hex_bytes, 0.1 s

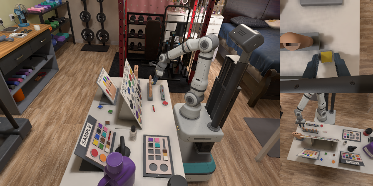R 165 779 1236, -27 96 -1, -4 0 100, 34. Camera 1607, 3 59 81, 100 -5 0

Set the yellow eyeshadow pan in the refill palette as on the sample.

7F27FB81B800800800B19
